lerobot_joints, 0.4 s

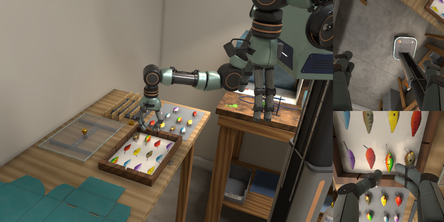R joints 16 -4 79 -4 -95 21, 509 -206 68, 0 0 -100, 94 -35 0, 23, tips 0 -21 145, 12 19 147, -12 19 147. L joints 12 117 140 -63 78 -46, 315 327 460, 0 0 -100, 0 -100 0, 126, tips 0 75 145, 12 -74 147, -12 -74 147. Torso joints 934. Base. Camera 588 967 763, -11 -88 -46, -99 9 7
{"right_j1.pos": 16.4, "right_j2.pos": -4.1, "right_j3.pos": 79.2, "right_j4.pos": -3.8, "right_j5.pos": -95.5, "right_j6.pos": 21.5, "right_grip.pos": 18, "right_thumb_x.pos": 0.0, "right_thumb_y.pos": -20.6, "right_thumb_z.pos": 145.5, "right_index_x.pos": 11.5, "right_index_y.pos": 19.2, "right_index_z.pos": 146.7, "right_middle_x.pos": -11.5, "right_middle_y.pos": 19.2, "right_middle_z.pos": 146.6, "left_j1.pos": 11.7, "left_j2.pos": 116.8, "left_j3.pos": 139.9, "left_j4.pos": -63.4, "left_j5.pos": 78.1, "left_j6.pos": -45.8, "left_grip.pos": 100, "left_thumb_x.pos": 0.0, "left_thumb_y.pos": 75.1, "left_thumb_z.pos": 145.4, "left_index_x.pos": 11.5, "left_index_y.pos": -74.1, "left_index_z.pos": 146.5, "left_middle_x.pos": -11.5, "left_middle_y.pos": -74.1, "left_middle_z.pos": 146.5, "t1.pos": 934.1, "forward.pos": 0.0, "left.pos": 0.0, "turn_left.pos": 0.0}

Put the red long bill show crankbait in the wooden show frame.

{"right_j1.pos": 8.9, "right_j2.pos": 1.4, "right_j3.pos": 89.6, "right_j4.pos": 1.6, "right_j5.pos": -98.4, "right_j6.pos": -9.5, "right_grip.pos": 19, "right_thumb_x.pos": 0.0, "right_thumb_y.pos": -21.0, "right_thumb_z.pos": 145.5, "right_index_x.pos": 11.5, "right_index_y.pos": 19.4, "right_index_z.pos": 146.7, "right_middle_x.pos": -11.5, "right_middle_y.pos": 19.7, "right_middle_z.pos": 146.5, "left_j1.pos": 11.7, "left_j2.pos": 116.8, "left_j3.pos": 139.9, "left_j4.pos": -63.3, "left_j5.pos": 78.0, "left_j6.pos": -45.7, "left_grip.pos": 100, "left_thumb_x.pos": 0.0, "left_thumb_y.pos": 75.1, "left_thumb_z.pos": 145.4, "left_index_x.pos": 11.5, "left_index_y.pos": -74.1, "left_index_z.pos": 146.5, "left_middle_x.pos": -11.5, "left_middle_y.pos": -74.1, "left_middle_z.pos": 146.5, "t1.pos": 934.1, "forward.pos": 0.0, "left.pos": 0.1, "turn_left.pos": 0.0}
